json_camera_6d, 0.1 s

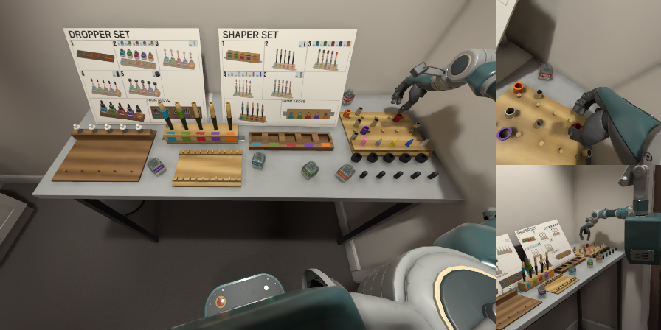R 517 -205 669, -1 55 83, 11 -83 55, 31, tips 15 24 124, 24 70 126, 6 70 125, -10 40 66, -22 39 60. Base. Camera 533, 0 -55 -83
{"arm": {"position": [0.517, -0.205, 0.669], "rotation": [-0.994, -0.091, 0.055, 0.107, -0.827, 0.552], "gripper": 0.031, "thumb": [0.015, 0.024, 0.124], "index": [0.024, 0.070, 0.126], "middle": [0.006, 0.070, 0.125], "ring": [-0.010, 0.040, 0.066], "little": [-0.022, 0.039, 0.060]}, "base": [0.000, 0.000, 0.000]}

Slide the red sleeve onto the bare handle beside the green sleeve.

{"arm": {"position": [0.549, -0.200, 0.685], "rotation": [-0.994, -0.090, 0.060, 0.108, -0.829, 0.549], "gripper": 0.031, "thumb": [0.015, 0.025, 0.124], "index": [0.024, 0.070, 0.126], "middle": [0.006, 0.070, 0.125], "ring": [-0.010, 0.040, 0.066], "little": [-0.021, 0.039, 0.059]}, "base": [0.000, 0.000, 0.000]}
